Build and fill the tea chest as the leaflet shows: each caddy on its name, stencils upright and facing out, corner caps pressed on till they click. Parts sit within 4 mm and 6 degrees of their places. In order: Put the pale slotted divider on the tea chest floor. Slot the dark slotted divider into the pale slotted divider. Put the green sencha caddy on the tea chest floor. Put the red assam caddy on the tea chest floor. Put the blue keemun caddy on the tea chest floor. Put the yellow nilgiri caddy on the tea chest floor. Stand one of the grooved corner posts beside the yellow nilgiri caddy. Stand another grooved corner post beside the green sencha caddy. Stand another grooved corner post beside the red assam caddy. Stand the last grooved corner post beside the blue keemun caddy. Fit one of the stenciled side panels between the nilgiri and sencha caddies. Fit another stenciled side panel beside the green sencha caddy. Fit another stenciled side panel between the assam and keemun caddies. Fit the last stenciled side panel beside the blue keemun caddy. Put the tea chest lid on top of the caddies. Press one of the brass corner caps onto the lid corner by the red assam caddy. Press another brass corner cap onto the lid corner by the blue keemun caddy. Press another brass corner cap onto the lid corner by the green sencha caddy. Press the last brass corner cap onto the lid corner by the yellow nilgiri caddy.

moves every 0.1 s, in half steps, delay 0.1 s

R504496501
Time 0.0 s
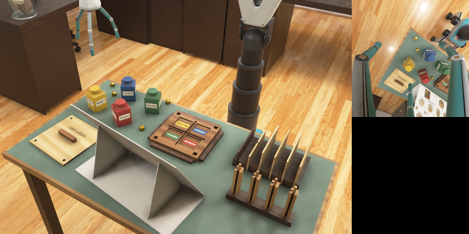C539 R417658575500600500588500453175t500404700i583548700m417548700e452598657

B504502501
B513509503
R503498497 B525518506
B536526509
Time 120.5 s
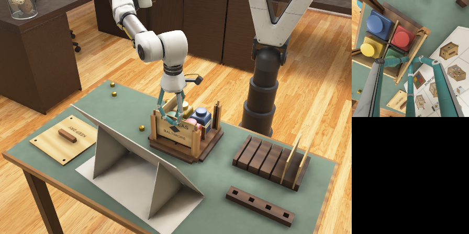C539 R498688480501600500447500415000t500490698i505503698m497503698e454607558

R502518501
hold
R504500501
hold
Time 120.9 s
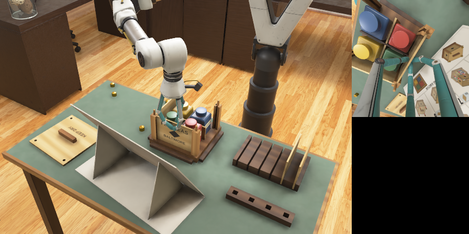C539 R498693480501600500447500415000t500490698i505503698m497503698e454609558

hold
Rt500509497i489494495m511493495
Rt500499500i500500501m500500501
Ri501500500m499500500
Rt500499500i501500500m499501500
Rt500499500i501501499m499501499
Rt500498500i502501500m498501500
Rt500494500i506503500m493504500
Ri506503500m492503500
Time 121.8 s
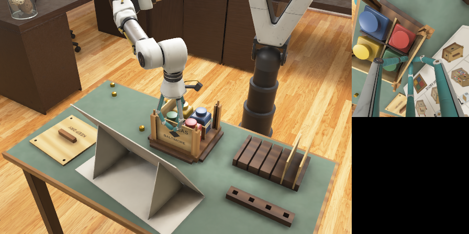C539 R498693480501600500447500415008t500486699i508505699m494505699e454609558

Rt500498500i505503500m494503500
Rt500501501
R504486501t500499501i504502501m497502501
R504464501
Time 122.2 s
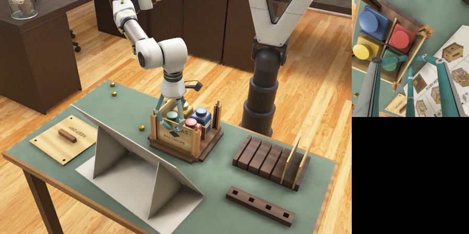C539 R498693480501600500447500415020t500483699i514508699m486508699e454609558

R511436499500502500500
R524414497500504500500m499500500
R549410489500514500500
R585422479502526501500
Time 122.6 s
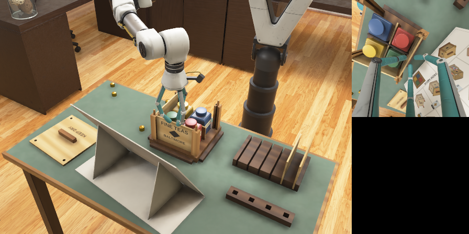C539 R500683480501600499446500416025t500481700i516509700m484509700e454606557

R617446471502540501500
R639470465502552501500
R650486464499564502500e548516383
R656498464499572502500e560520378
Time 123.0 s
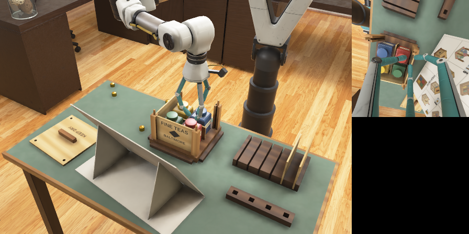C539 R518674475501600500428500431025t500481700i516509700m484509700e458606544

R656504464500580500500e573522377
R656508464500584500500
R656508464500586500500
R656508464500584500500
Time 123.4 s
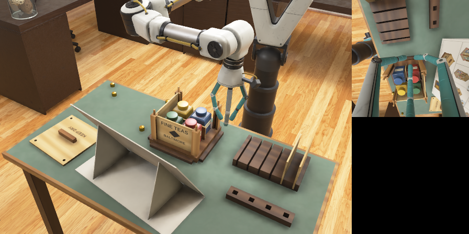C539 R544675469500600500405500470025t500481700i516509700m484509700e470609522

R656508464500584500500
R656508464500580500500
R656510464498576499500
R654514465498568499500
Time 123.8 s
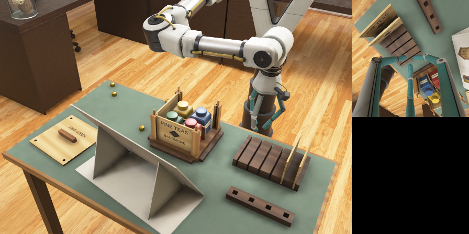C539 R570677462500600501401499517025t500481700i516509700m484509700e489614503

R642524468498558499500
R622536473498544499500
R589544480498528499500
R553548490498514499500
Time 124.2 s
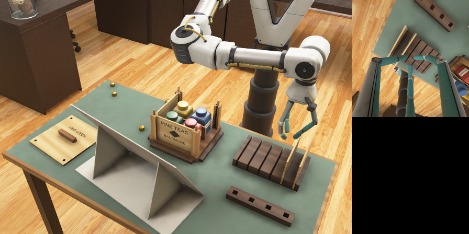C539 R593681457499600501412499548025t500481700i516509700m484509700e510618492

R524540497
hold
R502508501
hold
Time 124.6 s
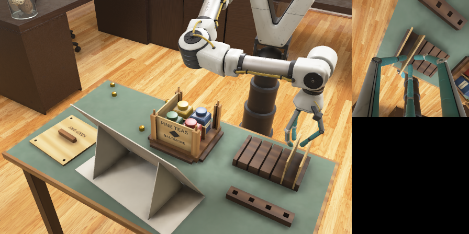C539 R597688456500600500414500551025t500481700i516509700m484509700e516621491

hold
hold
R500520500500502500500
R500540500t500503500i497498500m503498500
R498552501t500505500i495497500m505497500
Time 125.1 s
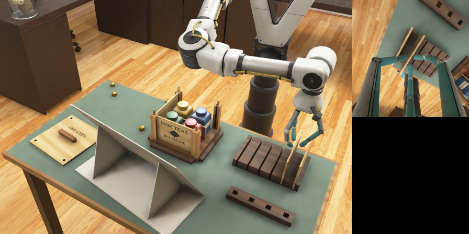C539 R597688456500600500414500551025t500481700i516509700m484509700e515622491

R500548500t500505500i495497500
R502530501t500505500i495497500m505497500
Rt500505500i495497500m505497500
Rt500505500i495497500m505497500
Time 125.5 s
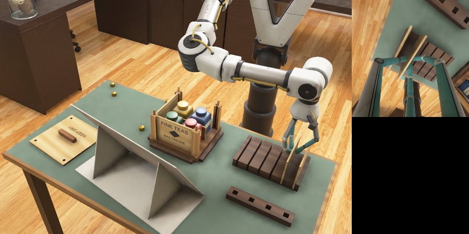C539 R596696456500600500414500552012t500487700i511506700m489506700e515626492

Rt500501500i495497500m505497500
Ri494497499m500500499
Rt500506498i494496497m506496497
Rt500515494i488492493m514491493
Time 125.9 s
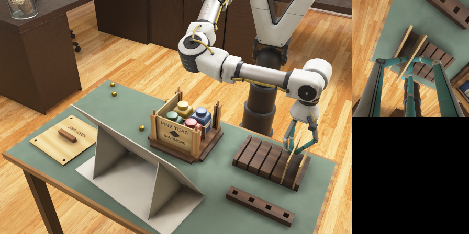C539 R596697456500600500414500552005t500488700i506504700m494504700e515626492

Rt500520492i479487488m523486489
Rt500520492i477486488m523486488
hold
R501486502i478486488
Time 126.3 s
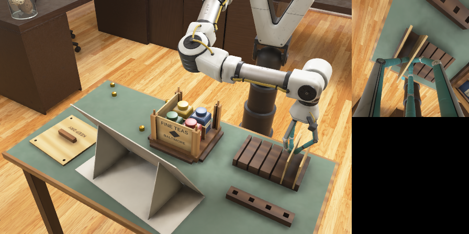C539 R596697456500600500414500552000t500491699i504504699m496504699e515626492

R501462502e499492498
R497438503500504500500
R487420509500512500500
R463410519500536500500
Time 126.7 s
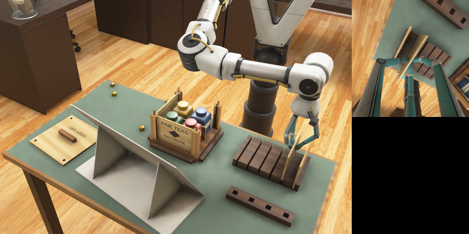C539 R596691456500600500415500553000t500491699i504504699m496504699e515625492

R434404533500566500500e430450513
R412410543500596500500e406428523
R405420547502614501500e399428531
R409432547502624501500e404426537
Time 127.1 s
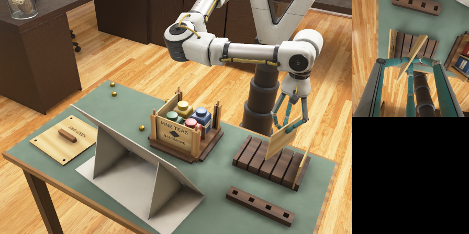C539 R585676461500600499441501581000t500491699i504504699m496504699e505617494

R416442545502628501500e415444542
R421448542502628501500e425458545
R424452540502628501500e427464550
R424452538502628501500e429454552
